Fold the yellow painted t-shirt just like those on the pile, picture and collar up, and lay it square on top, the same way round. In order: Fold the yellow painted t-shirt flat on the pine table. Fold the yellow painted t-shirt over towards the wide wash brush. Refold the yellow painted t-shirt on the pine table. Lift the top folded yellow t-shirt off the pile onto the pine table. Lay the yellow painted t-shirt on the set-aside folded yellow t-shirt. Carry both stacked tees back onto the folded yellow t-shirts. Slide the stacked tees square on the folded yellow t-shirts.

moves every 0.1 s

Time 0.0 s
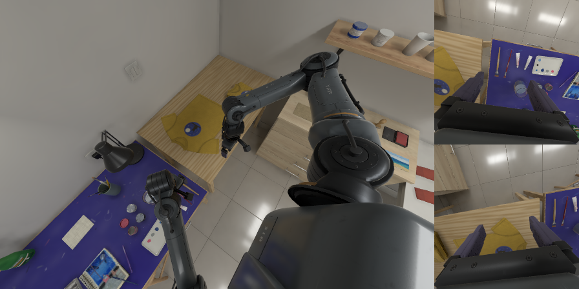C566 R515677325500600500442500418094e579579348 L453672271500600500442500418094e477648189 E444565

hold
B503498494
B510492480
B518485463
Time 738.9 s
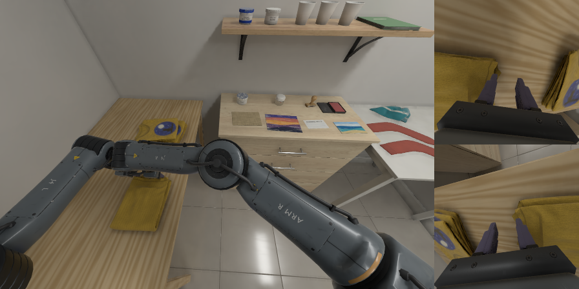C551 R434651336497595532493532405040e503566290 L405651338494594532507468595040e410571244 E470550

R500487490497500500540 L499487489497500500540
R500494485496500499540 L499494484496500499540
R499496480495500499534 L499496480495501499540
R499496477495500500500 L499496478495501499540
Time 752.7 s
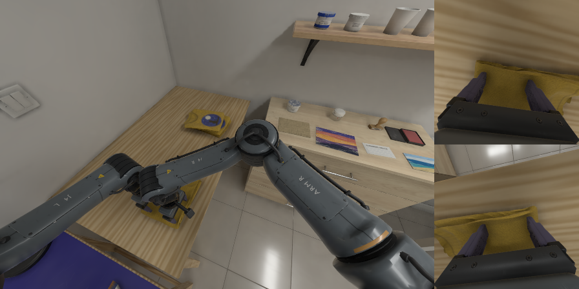C551 R457665296501600503463504407084e523569306 L430665307501600503538496593084e406568240 E470550

R497503490 L497503490
R497503488 L496503488
R497503487 L496503488
R496503487 L496503488
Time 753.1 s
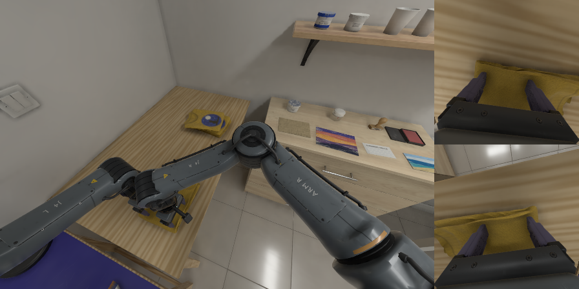C551 R456665292501600504463504407084e521569305 L428665303501600503538496593084e402567237 E470550

R496503487 L496503487
R496503486 L496504486
R496504485 L495504485
R496504485 L495503485
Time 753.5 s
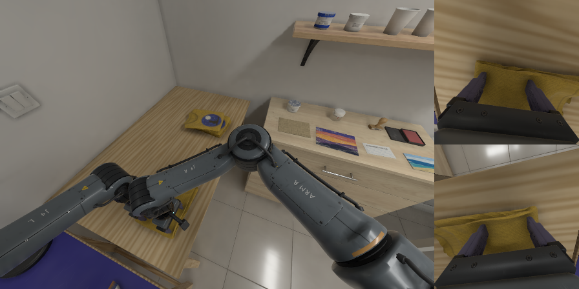C551 R454665288501600504463504407084e518570303 L426665299501600504538496593084e398567234 E470550

R496503484 L496503484
R496503484 L495504484
R496504485 L495503485
R495504485 L495503485
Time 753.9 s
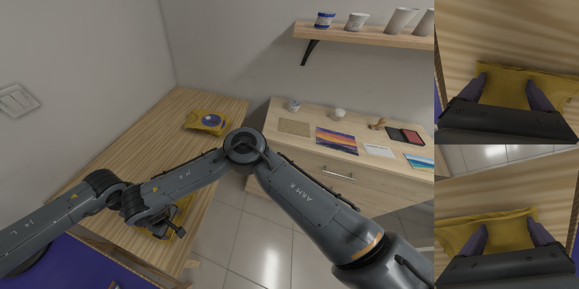C551 R451665282501600503462504407084e516571301 L424665293501600504538496593084e394567230 E470550

R495503484 L495504485
R496503485 L495504485
R497503486 L496503485
R497503486 L496503486
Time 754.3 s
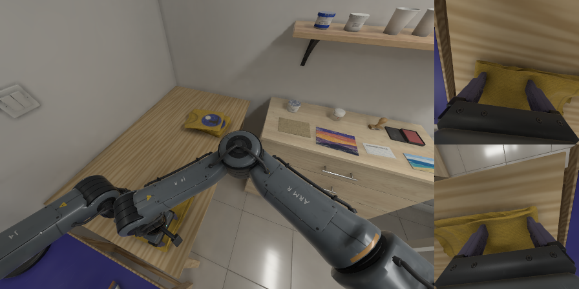C551 R450665277501600503463504407084e513571299 L422665288501600503538496593084e391566226 E470550

R497504486 L496504487
R497504488 L496503487
R497503488 L497503488
R497503489 L497504489
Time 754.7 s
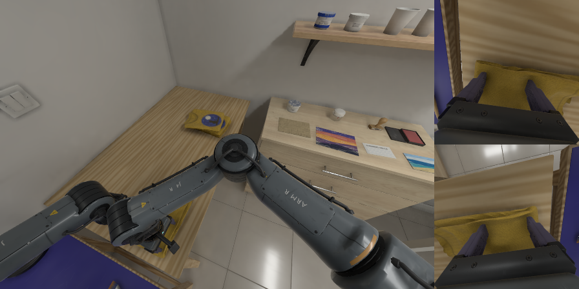C551 R448665272501600503463504407084e510572297 L420665284501600503538496593084e388566222 E470550

R499504492 L498504492
R500503495 L499503495
hold
hold
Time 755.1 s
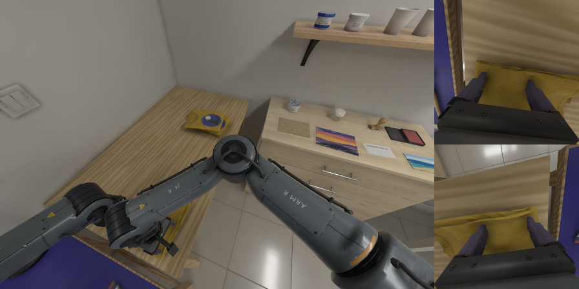C551 R447665272501600503463504407084e509572296 L420665283501600503538496593084e388566221 E470550

R500500496500500499511 L500500497500500500494
R500496495e496490496 L500496497
R499493495e497486497 L500493497
R500490497e498485497 L500490498
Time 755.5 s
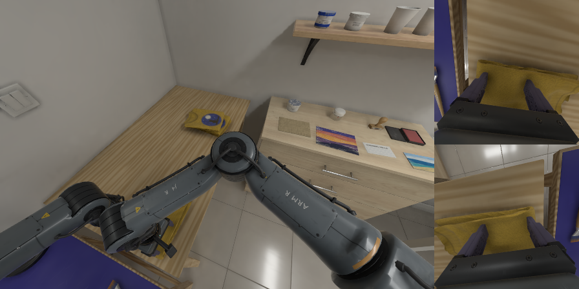C551 R447662270502600503463504407091e508568296 L420662282501600503538496593078e387565220 E470550

R500488500e500485499 L501488500500500500494
R500487502501500500500e500483498 L501487500
R501486504e501481498 L500486499500500500494
R503484505501501499500e502479498 L500484498
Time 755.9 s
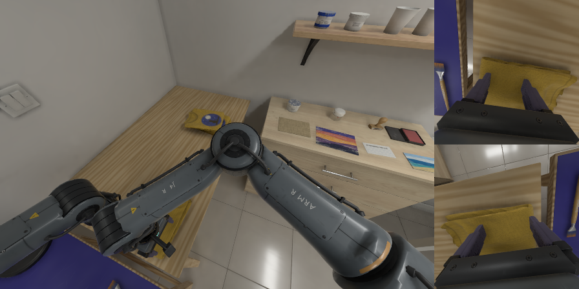C551 R448656271502600505462505408094e508561295 L420656282501600503538496593066e387562219 E470550

R505482510502500499500e503474497 L500481498500500500494
R506481515504500498500e504476497 L500480496499500501500e501483497
R508479521505500498500e506481500 L501479494e503477497
R510479524505500498500e509477500 L502478493499500500500e502479495
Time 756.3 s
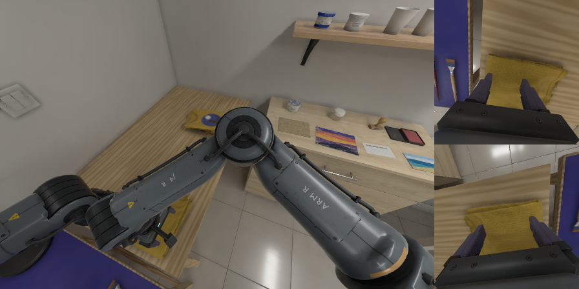C551 R451648279505599511462512408094e511551294 L420647280500600503538497593060e387555217 E470550

R512480529505500498500e511473499 L502477491e502479493
R513481532505500498500e513477500 L504477489499500500500e503477492
R515482536507500498500e513482502 L507478487e502481491
R517484539510500498500e511479498 L509480485499500500500e500486491
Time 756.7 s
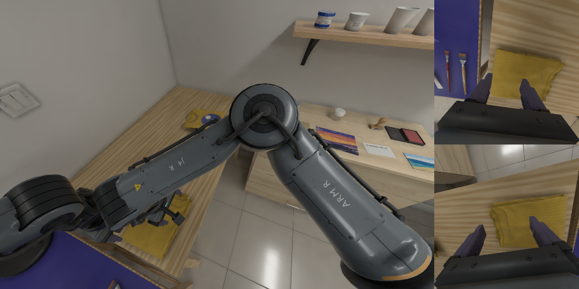C551 R458639294508598520463522410094e516541294 L422637274500600502538498593060e387545213 E470550

R517487541511499498500e509476495 L511481484e503481491
R518489542511499498500e509482497 L513483483499500500500e504480491
R518491542510499498500e510489501 L515485482e504487493
R518492541510499498500 L517488482499500500500e502491494
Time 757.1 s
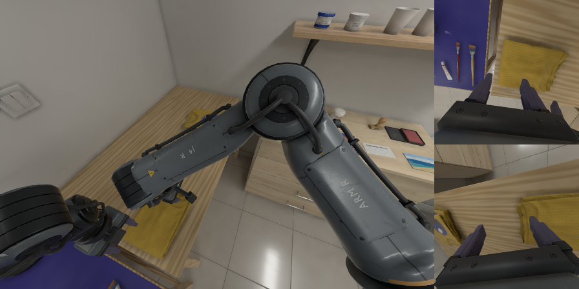C551 R466635312510593536465537414094e521533294 L428630267500600501538499593060e388538209 E470550

R517493538511499498500 L518489484499500500500e503491496
R516495535511499499500 L519491485e506488498
R515496533511498499500 L519493486e508485498
R515497531511498499500 L520494487e507487500
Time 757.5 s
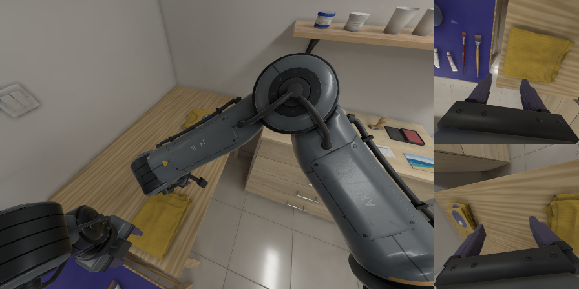C551 R473632328511585551468552421094e524530295 L437626260500600500538500593060e390532207 E470550

R513498528510499499500e506503506 L519495488
R512498526509499499500e506505507 L518495490
R511498523508499499500 L517496491
R510498520507499499500 L515497492
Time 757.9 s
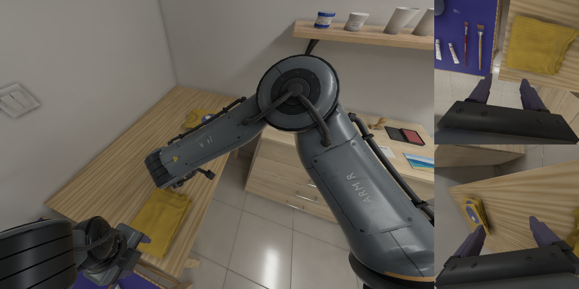C551 R479631339512578562470562427094e527531297 L445624255500600500538500593060e392530208 E470550

R506499511504499499500 L508499495
R502500503
R500500501501500500500 L500500500
R500500500
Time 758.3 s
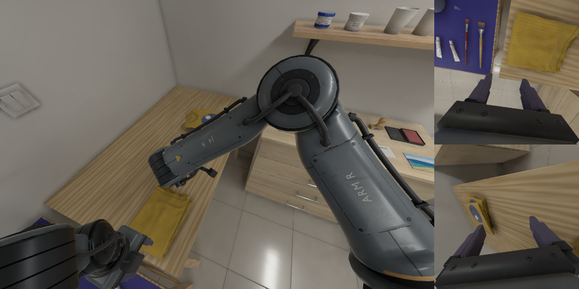C551 R480631341512576564471564429094e527532297 L446624254500600500538500593060e393529208 E470550

hold
hold
hold
B500500504
B500500516
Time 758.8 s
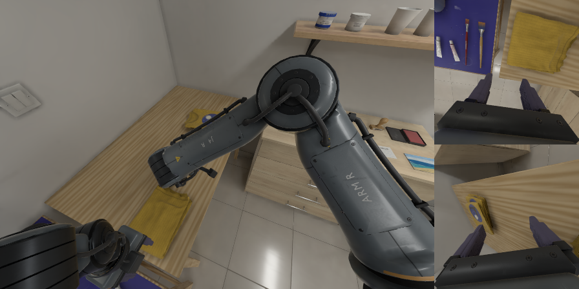C551 R480631341512576564471564429094e528532297 L446624254500600500538500593060e393529209 E470550

B501500531
B502499546
B502499557
B502500564
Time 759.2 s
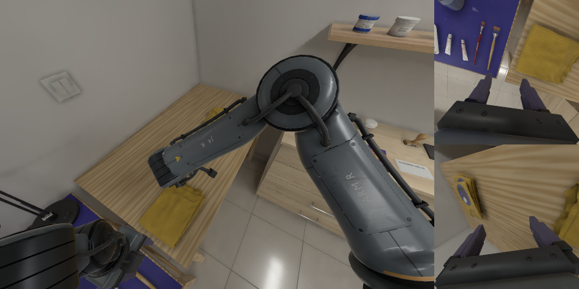C551 R480631341512576564471564429094e527532297 L446624254500600500538500593060e393530208 E470550

B502500566
B502499564
B502499558
B501500548
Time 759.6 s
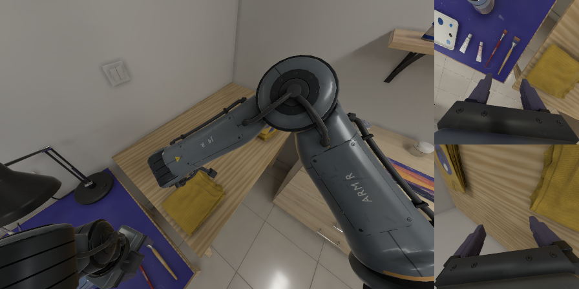C551 R480631340512576564471564429094e529532297 L446624254500600500538500593060e393530211 E470550

B501500535
B500500518
hold
hold
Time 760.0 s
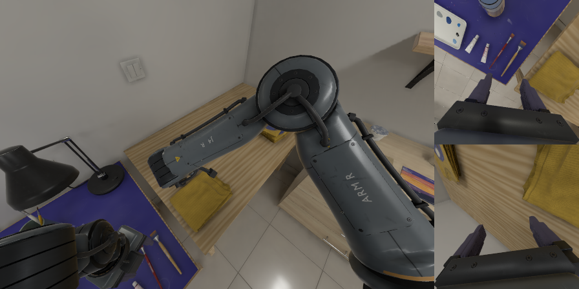C551 R480631340512576564471564429094e527532297 L446624254500600500538500593060e393530208 E470550

hold
R499500500
hold
hold
hold
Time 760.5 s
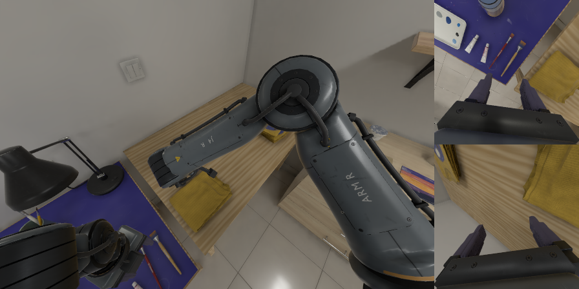C551 R480631341512576564471564429094e527532297 L446624254500600500538500593060e393529208 E470550

R506500505502499499500
R513500511505499498500
R518501515506498498500
R519501516506498498500
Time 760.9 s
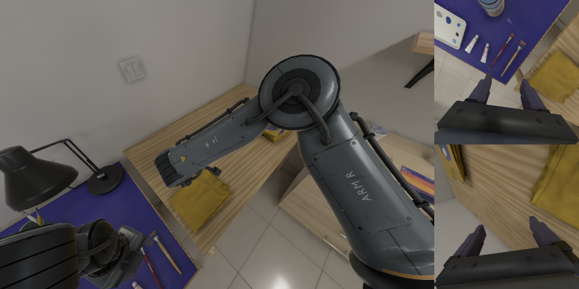C551 R485632345512572569474569432094e529532298 L446624254500600500538500593060e393529208 E470550

R520500517507498498500
R521500518508498497500e505499502
R523501519508497497500e504500502
R523501520509497497500e510506509
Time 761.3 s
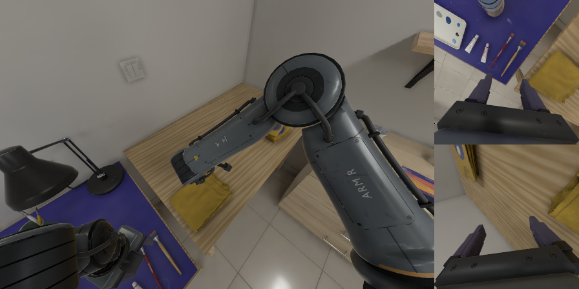C551 R494632352513563577480577440094e532532300 L446624254500600500538500593060e393529208 E470550

R524501521509498497500e515511514
R525501522509498497500
R525501521509497497500
R525501521509497497500e516511512
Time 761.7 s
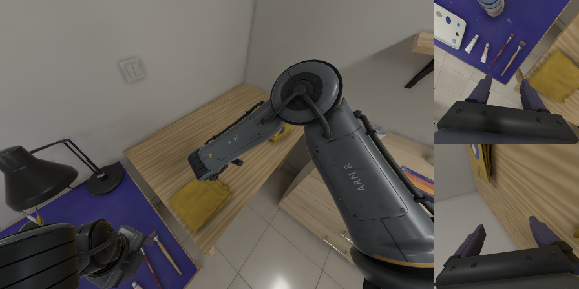C551 R506632362512551585486586451094e537536304 L446624254500600500538500593060e393530208 E470550

R525501520509497497500e523516516
R525501520509497497500e524518515
R523501520508498497500e525518514
R521500519508498497500e524517512
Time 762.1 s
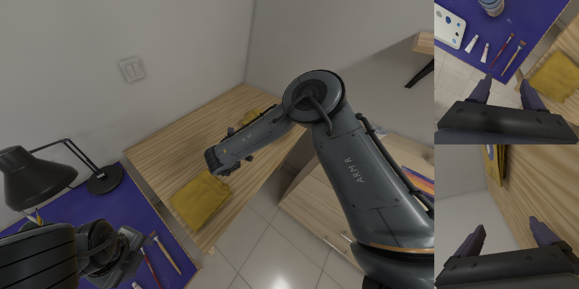C551 R517632371511539591492592462094e548543311 L446624254500600500538500593060e393529208 E470550

R520500518508498498500e523515510
R519501516507498498500e524512508
R517501514506498498500e524512507
R515500512506498498500e520510505
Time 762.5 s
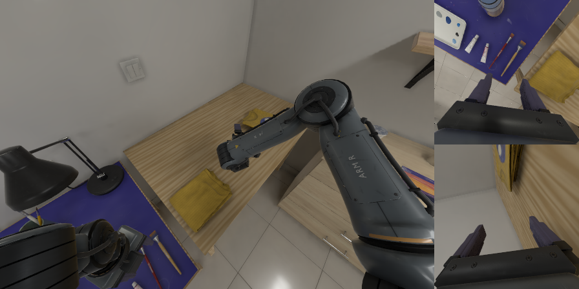C551 R525633378509529595497596471094e559549314 L446624254500600500538500593060e393530208 E470550

R509500507e511505502
hold
hold
hold
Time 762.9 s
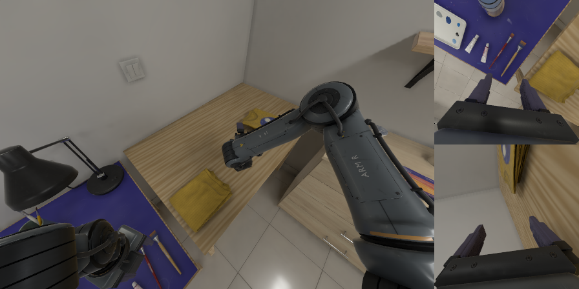C551 R527633380509526596498597474094e562550315 L446624254500600500538500593060e393529208 E470550

Re503502501
R499501500e518513504
Re533523505
Re537528504
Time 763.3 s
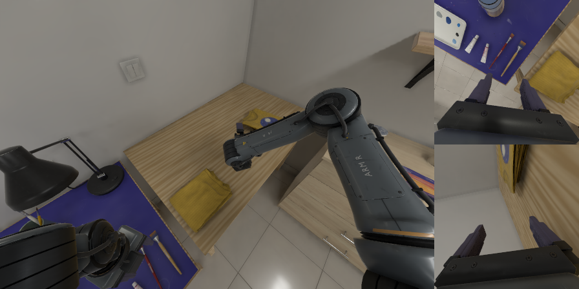C551 R527633379509526596498597474094e569556316 L446624254500600500538500593060e393529208 E470550

Re536528501
Re533526498
Re529522497
Re526519495
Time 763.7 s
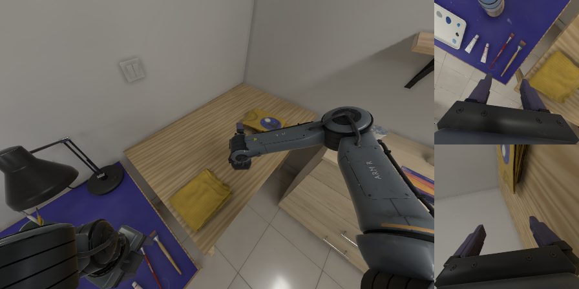C551 R527633380509526596498597474094e584568316 L446624254500600500538500593060e393529208 E470550

Re524516494
R500500499e522511494
Re520508494
Re517506494
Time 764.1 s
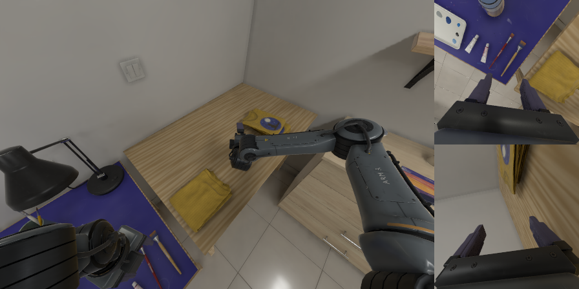C551 R528633380509526596498597474094e594575313 L446624254500600500538500593060e393530208 E470550

Re514504495
Re512503495
Re511503496
Re509503496
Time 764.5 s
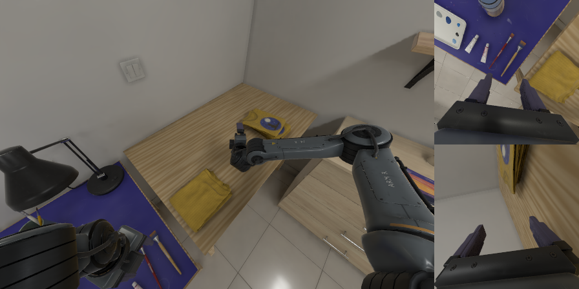C551 R527633380509526596498597474094e599578310 L446624254500600500538500593060e393530208 E470550

Re508503497
hold
Re504502498
Re504506496
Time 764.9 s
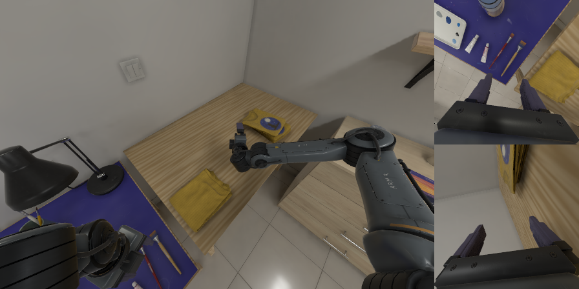C551 R527633380509526596498597474094e602579309 L446624254500600500538500593060e393529208 E470550

hold
Re500505499
hold
hold
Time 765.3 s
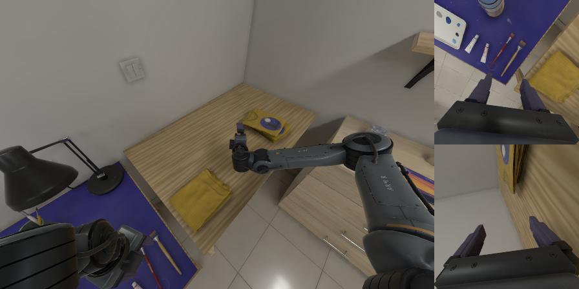C551 R527633379509526596498596474094e603582308 L446624254500600500538500593060e393529208 E470550

hold
hold
hold
Re499508499
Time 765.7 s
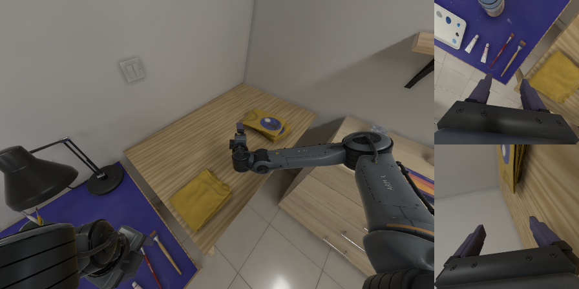C551 R527633380508526596498597474094e603582308 L446624254500600500538500593060e393529208 E470550

Re498513499
Re497512499
Re495511500
Re495513499
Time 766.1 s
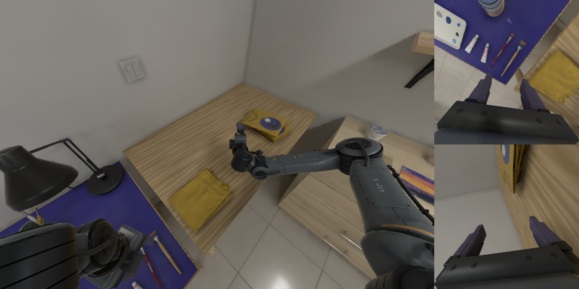C551 R527633379508526596498597474094e602588308 L446624254500600500538500593060e393529208 E470550

Re494516499
Re494517498
Re495517497
Re495519496
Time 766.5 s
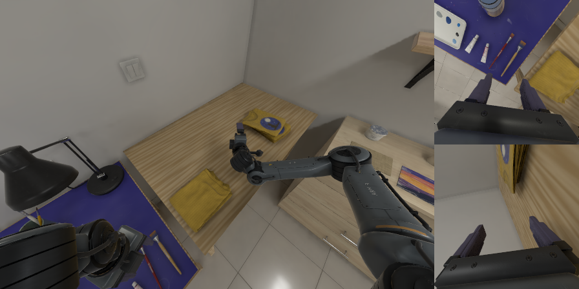C551 R527633379508526596498597474094e600595307 L446624254500600500538500593060e393529208 E470550

Re495522494
Re495524493
Re496526491
Re496527489
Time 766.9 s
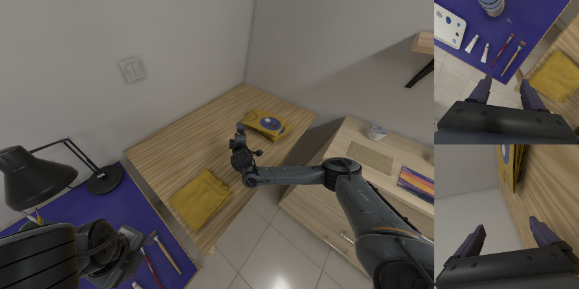C551 R527633380508526596498597474094e598606303 L446624254500600500538500593060e393529208 E470550

R500500500e495528487
Re494529485
Re494530483
Re492531481
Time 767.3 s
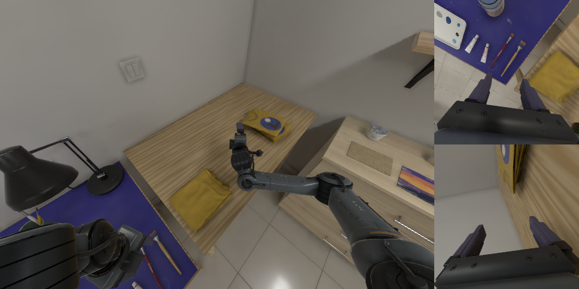C551 R527633380508526596498597474094e596619297 L446624254500600500538500593060e393529208 E470550

Re490532478
R499500500e487531477
Re485531475
Re482531472
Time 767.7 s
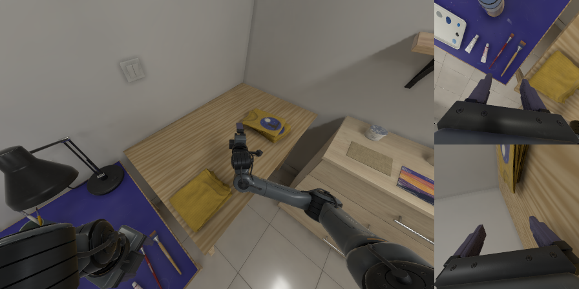C551 R527633380508526596498597474094e590633287 L446624254500600500538500593060e393529208 E470550

Re479529472
R501500500e485519481
hold
hold
